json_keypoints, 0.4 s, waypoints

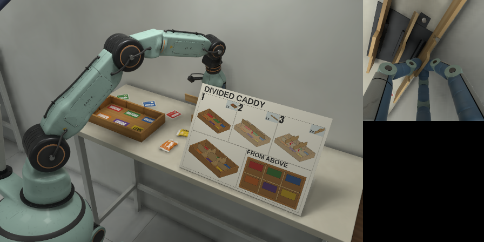R 612 -205 938, 20 1 -98, 97 9 20, 0, tips 0 -12 146, 5 3 145, -5 3 146. Base. Camera -459 -827 1647, 67 50 -55, 60 -80 1
{"arm": {"points": [587.4, -206.7, 1055.8, 601.9, -205.8, 936.3, 621.4, -204.0, 940.4], "thumb": [0.0, -11.9, 146.0], "index": [4.9, 3.3, 145.4], "middle": [-5.3, 3.2, 145.7]}, "base": [0.0, 0.0, 0.000]}

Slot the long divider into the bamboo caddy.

{"arm": {"points": [490.2, -86.0, 1090.8, 492.0, -86.8, 969.3, 529.5, -83.9, 975.9], "thumb": [0.0, 8.8, 133.7], "index": [-17.2, -10.2, 126.4], "middle": [18.2, -10.2, 126.4]}, "base": [-0.2, 0.1, 0.000]}
